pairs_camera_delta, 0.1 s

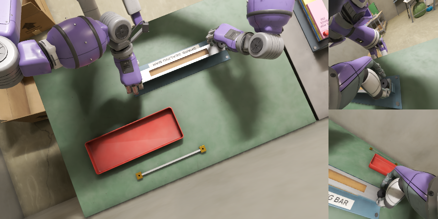R -94 -106 875, 0 9 100, 23 97 -9, 33, tips 15 23 125, 21 71 125, 4 71 125, -12 71 122. L 201 -230 889, -1 10 100, 75 66 -6, 33, tips 15 -23 124, 21 -71 125, 4 -71 125, -12 -72 122. Base. Camera 933, 1 -9 -100

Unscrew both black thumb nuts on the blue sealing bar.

R: position x=-1 y=+0 z=+0 rotation rx=+0.1 ry=+2.2 rz=+29.4 grip=-4 thumb thumb_x=+0 thumb_y=+4 thumb_z=+0 index index_x=+0 index_y=-4 index_z=+0 middle middle_x=+0 middle_y=-4 middle_z=+0 ring ring_x=+0 ring_y=-4 ring_z=+0 | L: position x=+1 y=+0 z=+0 rotation rx=+0.1 ry=+3.2 rz=+29.3 grip=-3 thumb thumb_x=+0 thumb_y=-4 thumb_z=+0 index index_x=+0 index_y=+4 index_z=+0 middle middle_x=+0 middle_y=+3 middle_z=+0 ring ring_x=+0 ring_y=+4 ring_z=+0 | base forward=+0 left=+0 turn_left=+0.0
